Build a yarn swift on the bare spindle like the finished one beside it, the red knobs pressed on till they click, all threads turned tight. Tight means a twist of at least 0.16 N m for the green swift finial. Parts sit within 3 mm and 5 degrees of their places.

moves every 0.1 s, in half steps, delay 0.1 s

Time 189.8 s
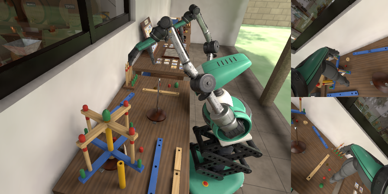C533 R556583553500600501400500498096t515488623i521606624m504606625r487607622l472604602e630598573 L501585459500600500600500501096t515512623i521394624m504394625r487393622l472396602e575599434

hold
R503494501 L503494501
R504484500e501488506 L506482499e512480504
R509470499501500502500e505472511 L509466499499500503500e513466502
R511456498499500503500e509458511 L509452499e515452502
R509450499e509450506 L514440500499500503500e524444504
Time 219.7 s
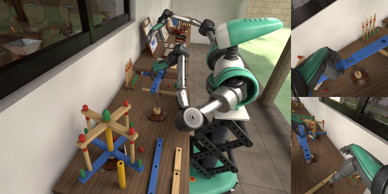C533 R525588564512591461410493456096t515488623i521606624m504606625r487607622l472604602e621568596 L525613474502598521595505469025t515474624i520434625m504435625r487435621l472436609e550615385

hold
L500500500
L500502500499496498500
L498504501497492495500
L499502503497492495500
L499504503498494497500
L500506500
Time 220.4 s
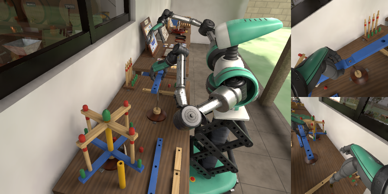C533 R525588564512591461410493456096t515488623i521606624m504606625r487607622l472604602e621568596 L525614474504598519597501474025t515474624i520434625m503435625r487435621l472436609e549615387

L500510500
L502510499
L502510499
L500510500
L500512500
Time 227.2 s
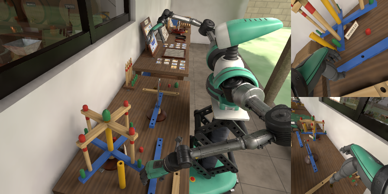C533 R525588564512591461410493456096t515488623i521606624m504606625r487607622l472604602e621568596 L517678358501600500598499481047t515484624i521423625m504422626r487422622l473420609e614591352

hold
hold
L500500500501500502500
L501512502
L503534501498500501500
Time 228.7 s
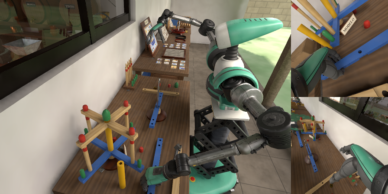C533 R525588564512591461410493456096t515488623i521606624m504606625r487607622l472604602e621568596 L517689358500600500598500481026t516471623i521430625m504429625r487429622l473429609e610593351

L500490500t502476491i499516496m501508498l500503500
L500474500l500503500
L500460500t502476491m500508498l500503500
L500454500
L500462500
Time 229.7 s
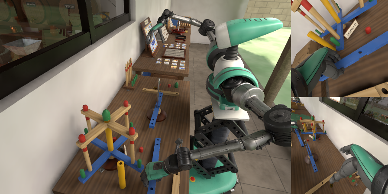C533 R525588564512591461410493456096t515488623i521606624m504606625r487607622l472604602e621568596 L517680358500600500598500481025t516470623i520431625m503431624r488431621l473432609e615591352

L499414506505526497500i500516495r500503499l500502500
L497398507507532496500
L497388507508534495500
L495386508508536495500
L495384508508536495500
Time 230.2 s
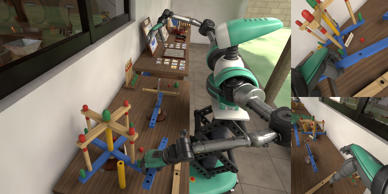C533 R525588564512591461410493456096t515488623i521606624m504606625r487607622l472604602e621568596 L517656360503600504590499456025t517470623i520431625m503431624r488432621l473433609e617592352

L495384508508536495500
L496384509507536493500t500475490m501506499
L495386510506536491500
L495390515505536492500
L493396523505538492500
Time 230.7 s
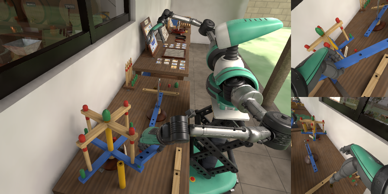C533 R525588564512591461410493456096t515488623i521606624m504606625r487607622l472604602e621568596 L516626363510599508571499430024t516470623i520431625m504431625r488432621l473433609e604595351

L493408542505538492500
L492428564503538493500
L492452585502538496500
L491472602503536498500
L492488611503532501500
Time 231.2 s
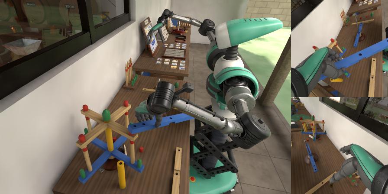C533 R525588564512591461410493456096t515488623i521606624m504606625r487607622l472604602e621568596 L514608378516599506543499410024t516470623i520431625m504431625r488432621l473433609e585599355

L492498616503530501500
L492502616503530501500t499475490r499501500l501500500e452506521
L491500614504530500500e446502527
L493498613504530500500
L493500613504530500500
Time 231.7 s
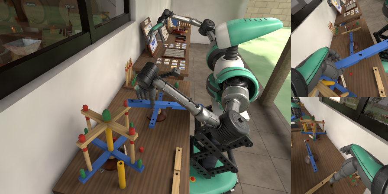C533 R525588564512591461410493456096t515488623i521606624m504606625r487607622l472604602e621568596 L512607410517599503514501401024t515470623i520431625m504431625r487431621l473432610e572600362

L493500613503530501500
L493502613503530501500
L493500613503530501500
L492500611504528500500e437498565
L493500613503528498500t500475491r501502500l499502499e439494573
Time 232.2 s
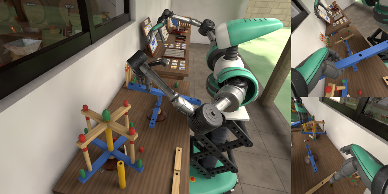C533 R525588564512591461410493456096t515488623i521606624m504606625r487607622l472604602e621568596 L510608440517599501487503401024t515470623i520431625m504431625r487431621l473432610e555602376

L493500613503530498500
L493500613503530501500
L493502613503528501500
L493504613503524501500
L493506610501514502500e470486587
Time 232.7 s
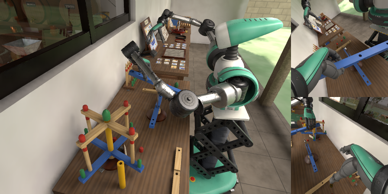C533 R525588564512591461410493456096t515488623i521606624m504606625r487607622l472604602e621568596 L508608466518598499464505407025t515470623i520431625m504431625r488432622l473433609e541600400

L495512595500496504500e484490554
L498516577500480507500
L500516549499476506500
L501512525498478504500
L501506509
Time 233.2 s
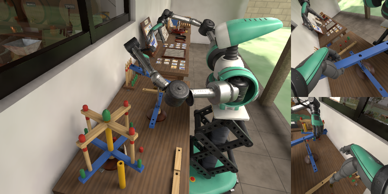C533 R525588564512591461410493456096t515488623i521606624m504606625r487607622l472604602e621568596 L507612487514599499471503404025t515471623i520431625m504431625r488431622l472433609e539599408

L499502503501494502500
hold
hold
L497498499500500496500
L496500500496500490500
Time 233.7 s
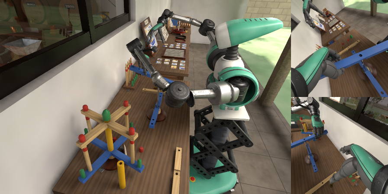C533 R525588564512591461410493456096t515488623i521606624m504606625r487607622l472604602e621568596 L507612487513599499475503403025t515471623i521431625m504431625r488431622l472433609e539600408

L494500501497500488500
L494500501497500488500
L493500500497500488500
L494498499497500488500
L494498499497498488500
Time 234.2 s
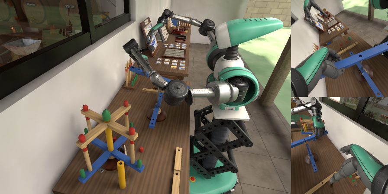C533 R525588564512591461410493456096t515488623i521606624m504606625r487607622l472604602e621568596 L506613488524597496475502403025t515471623i521431625m504431625r488431622l473433609e538600412

L494500501497498488500
L494500501497500488500t501474490m500506498r500503499l501501500
L496500500499500487500
L494500499497500488500
L494500499497500488500
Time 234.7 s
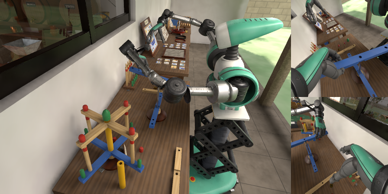C533 R525588564512591461410493456096t515488623i521606624m504606625r487607622l472604602e621568596 L506613488534594494475503403025t515471623i521431625m504431625r488432621l473433609e538599417

L496498500497500492500
hold
hold
Lr500501500l499500500
L497498499501500497500
L497498499500500493500
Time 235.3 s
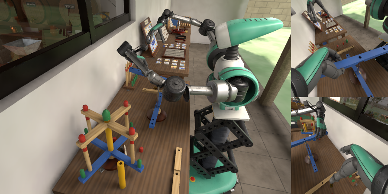C533 R525588564512591461410493456096t515488623i521606624m504606625r487607622l472604602e621568596 L506614488538592493475502403025t515471624i521431625m504431625r488432621l473433609e538599418

L496498500500500488500
L496498500499500487500
L496498500498500485500
L494498499499500484500
L496500500499500484500
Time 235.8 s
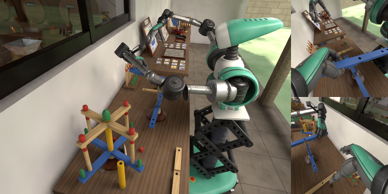C533 R525588564512591461410493456096t515488623i521606624m504606625r487607622l472604602e621568596 L506614488547588492475504403025t515471624i521431625m504431625r488432621l473432609e537599423

L496500500500500486500
L496500500499500487500
L497498499499500491500
hold
hold
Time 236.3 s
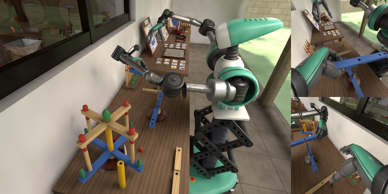C533 R525588564512591461410493456096t515488623i521606624m504606625r487607622l472604602e621568596 L506614488555583491476506403025t515471623i521431625m504431625r488432622l473432609e537599427

hold
L497498499499500494500
L496498500498500489500
L494498501496500486500
L496498500496500486500e504478533
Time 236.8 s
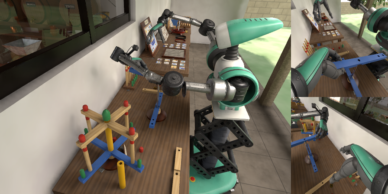C533 R525588564512591461410493456096t515488623i521606624m504606625r487607622l472604602e621568596 L505614488560579490476506403025t515471623i521431625m504431625r487432622l473433609e538598431

L499502503496502486500e506468532
L497500499497500488500e506462532
L495496496497498492500
L495494496500498496500t503474490i500515496r500502500l500501500e510480520
Lt502473489i500515496m500512496r500503500e507486515
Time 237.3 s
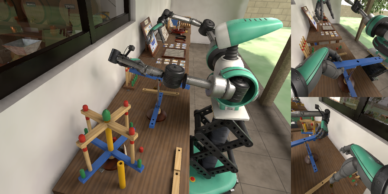C533 R525588564512591461410493456096t515488623i521606624m504606625r487607622l472604602e621568596 L505614488567573488477506403022t516468623i521434624m504430625r487432622l473433609e539591438

L497496499
hold
Lt500474489r500503499l500501500
hold
L499500498501498497500
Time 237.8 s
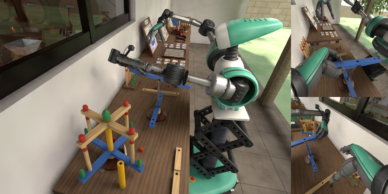C533 R525588564512591461410493456096t515488623i521606624m504606625r487607622l472604602e621568596 L505613488567573488477506403021t517468623i521434625m503431625r487434622l473434609e540590439

L499500498502498496500
L500500496506498494500
L502500496506498491500
L502500496505500492500t499474489l500501500
L502500499502500496500t498475490i499508498m502515495l500502500
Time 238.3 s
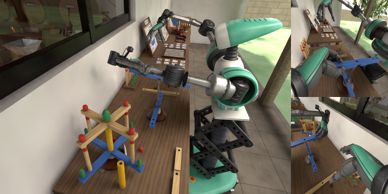C533 R525588564512591461410493456096t515488623i521606624m504606625r487607622l472604602e621568596 L505613487570570492478511403016t518466623i522441623m502430626r487434621l473434609e539591437

L502502499504500495500
L503502498507498493500
L501502497506498494500t497479492i499504499m502514495
Lt496482493i499502499m502512496
L502500499502500496500t495485495i500501500
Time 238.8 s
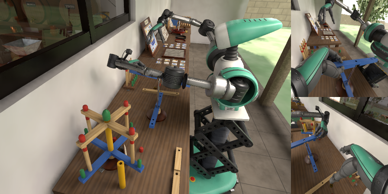C533 R525588564512591461410493456096t515488623i521606624m504606625r487607622l472604602e621568596 L505613487573568495479515403016t517466623i521441624m502429626r487434622l473436609e539593436

L503500498507500493500t494488496i500499500m502511496r500502500
Lt495489496r500501500
Lt495490496i499501499m502510496
Lm502511496l499499500
L503498501499500498500t496486495i499503499m502512496
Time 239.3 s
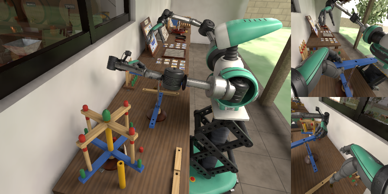C533 R525588564512591461410493456096t515488623i521606624m504606625r487607622l472604602e621568596 L506613487575566497480519404018t515469624i521441623m504430626r487433622l473436609e538594435

Lt498478491i500506498m501513495r500502500l500501500
L500500500t500473489i500507498m501514495r501503499
hold
Lm501516495r501504499
Lt500475490i499503499r500503499
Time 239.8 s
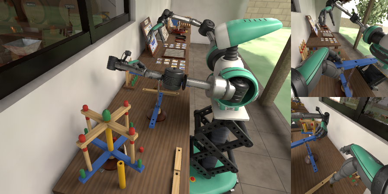C533 R525588564512591461410493456096t515488623i521606624m504606625r487607622l472604602e621568596 L506613487576565497480519404016t515467623i521444623m504430626r487433622l473436609e538594435

Lt499477491i499502499m501515494
Lt499481493i500501500m501513495r500502500
Lt498484494i500499500m501512495
Lt498485495i500499501m501512496
Li500498501m501513496l499500500
Li500499500m501514495r501503499
Li500499500
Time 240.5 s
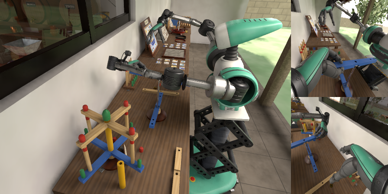C533 R525588564512591461410493456096t515488623i521606624m504606625r487607622l472604602e621568596 L506613487576565497480519404017t515468624i521442623m503430626r487433622l472436609e538594435

hold
R504502488501496502500t500503501i500499500m500499500r500498500l500499501 Lt499483494i500501500l501501500
R510508463505486504500t500512503i500494502m500496500 Lt499481493
R518514435511478507500t500504501i500496501r500496500l500497502 Li500502500m501514495
R523520408517470513500t500502500i500496501m500495500r500496500
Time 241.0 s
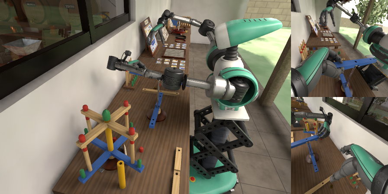C533 R527590557513593466415493448092t515496625i521602625m504603625r488604622l472603603e621568596 L506613487576565497480519404017t515468623i521442623m503430626r487434622l472437609e538594435

R528524393518464517500t500509502i500493502m500498501r500493500l500495503
R531528387518462517500t500500499i500504499m500499500r500499500l500499500
R531528387516462518500t500503500i500501499m500495500r500495500l500497502 Lt498483494i499500499
R531528387513462520500t500498498i500496498m500493499r500495500
R532528388512462523500t500505499i500491499m500489500r500490500l500496502 Lt498484495r500502500l499500500
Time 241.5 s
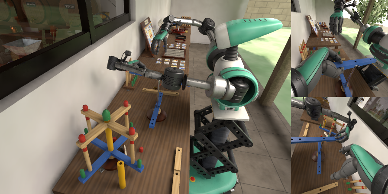C533 R535599527504599486441491420082t515498625i521594626m504596625r488596622l472598606e619565594 L506613487576565497480519404017t515468623i521442623m503430626r487434622l472437609e538594435

R533528390512462523500t500503500i500492499m500495500r500495500l501494503 Lt499481494i500502500
R532528388509462522500t500508500m500495500r500495500l501493503 Lt499478491i500503499m501515494r500503499
R532530388508462524500i500495500m500495500r500495500l501492502 Lr500504499l501501500
R533528390506462525500t500509500i500495500m500490500r500490500l500492501e460490480 Lt499480492i500502499
R532528393503464524500t500504500i500495500m500495500r500495500e451500481 Lt499482493i500501500r500503499
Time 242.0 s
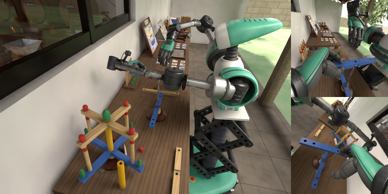C533 R542606501488599493470490405065t515507624i521586625m504587625r488586622l473587609e611560588 L506613487576565497480519404016t516467623i521442623m503430626r487434622l472437609e539594436

R528524405499468522500t500504500i500495500m500495500r500495500l500495500e451506481
R522522425499474517500t500504500i500495500m500495500r500495500l500495500e460504480
R514512451498482513500t500504500i500495500
R507506477t500504500r500497500l500498500 Lt497483494
R503500493t500504500i500498500 Lt497484494i499500500
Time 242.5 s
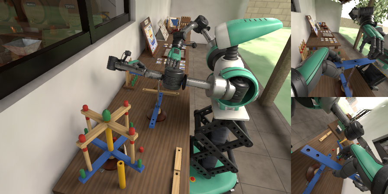C533 R547610484477597490491488401051t515513624i521579625m504579625r488579622l473581609e603560584 L506613487576565497480519404016t516467623i521443623m503430626r487434622l472438609e539594436

Rt501516498i500492499m500495499 Li500499500
Rt500501500i500499500m500499500 Lr501502500
R500500500t500498500i500502500
R500502500
R498516504498498501500i500502500m500501500 Lt497482493i500501500r500503499
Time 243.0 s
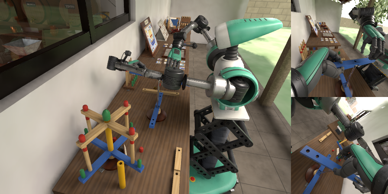C533 R547611484477597490491487401047t515516624i521578625m504578625r488579622l473581609e603560584 L506613487576565497480519404016t516467623i521442623m503430626r487434622l472438609e539594436

R495532508495496503500m500501500
R493540507495496503500 Lt497481493i500502500m502516494
R490538504t500502500i500498500m500498500r500498500l500497500
R493532500499498503500t500505500i500495500m500495500r500495500l500495500 Li500501500
R495528496t500502500i500499500m500499500 Lt496483494m502514495
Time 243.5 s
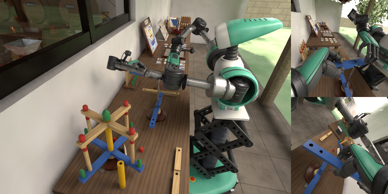C533 R545619485475596486494484401044t515517624i521576625m504576625r488577622l473578609e601565586 L506613487576565497480519404016t516467623i521443623m503430626r487434622l472438609e539594436

R496518498t501513498i500494499m500497499 Lt496484494i500499500m501513495
R499506498t500501500i501500500m500499500 Lt496485494
Rt500512498i500493499m500496499 Lt496485495i500498501
Rt499497501i500500501m500499501r500498500l500498500 Li499502499m502514495r500502500
Rt499502501i500495501m500495501r500495500l500494500 Lt497481493i499505498m502515495
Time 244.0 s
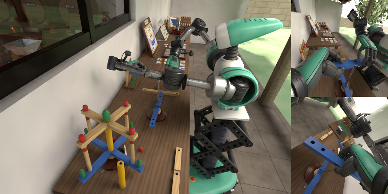C533 R545621485475596486494484401032t515525624i521571625m504573625r488573622l473575609e600565586 L506613487576565497480519404017t515468624i521442624m504430625r487434622l472438609e539594436

Rt500500501r500495500
Rt500503500i500495500m500495500r500495500l500495500 Li500503499m501514495r501503499
Ri500497500r500494500l500495500
Rt501512497i500492498m500496498r500494500l500495500
Rt502524492i499487496m500494497r500496499
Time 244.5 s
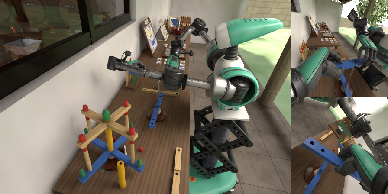C533 R545621485474596486494484401027t515526624i521567626m504568626r488568622l472567609e600565586 L506613487576565497480519404017t515468624i521443623m504430625r487434622l472438609e539594436

Rt504533487i499483494m500492497r500494498
hold
Rt503532487i499482494m500491497l500499500
hold
Rt503531488l500499500
Rt503530488
Rt503528490i500483495
Rt503527490i500484495m501492497
Rt503525491i500485496m501493498 L502500499t498484495i500501500m501512496
Rt502524492i500486496r501495498 Lt499494499m500505499r500501500
Lt500501500i500499500m500499500r500499500
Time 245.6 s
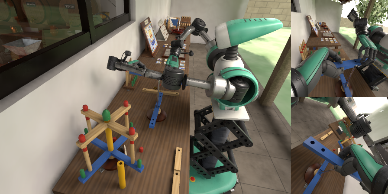C533 R545621485475596486495484401024t515528624i521567625m504568625r487568622l472564609e600565586 L506614487576565497480519404017t515468624i521443623m504430625r487434622l472438609e539594435

Rt502523492 Lt500501500i500498500l500498500
Rt502522493i499487496m500494498r500496499 Lt500502500i500497500m500498500r500498500l500497500
Lt499502500i500497501m500498500r500497500l500496500
Rt502524492i499486496m500493498 Lt499506500i500493501m500495500r500494500l500494500
Rt502525491 Lt500511500i500487501m500491499r500490499l500487500
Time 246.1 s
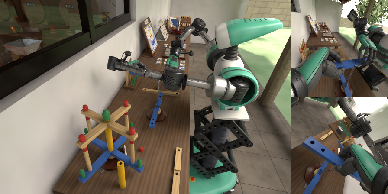C533 R545621485475596486494484401024t515528624i521567625m504568625r487568622l472564609e600565586 L506614487576565497480519404028t515473624i521437624m504425626r487429622l472432609e539594435

Rt502526491i500485496r501495499 Lt500510500i500487501r500492499l500488500
Rt502527490i500484495 Lt500507500i500490501m500497500
Lm500502500r500499500
Lm500504500l500499500
Lt500502500i500498500r500499500l500498500
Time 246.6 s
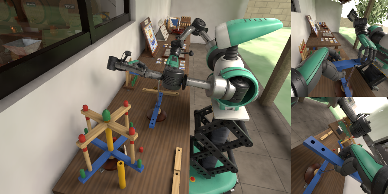C533 R545621485475596486494484401024t516528624i522567625m504567625r488567622l472564609e600565586 L506614487576565497480519404044t515482624i521425625m504421625r487423622l472422609e539594435

Rt501526491i499485495 L502496499500498507500i500498500m500501500
L503490501498496513500t500503500i500497500m500499500r500498500l500498500
L504486500499494517500l500498500e499484442
L506488501498494520500i500498500m500498500r500498500e501490445
L504486500498494520500t500502500i500498500m500498500l500498500e501492452
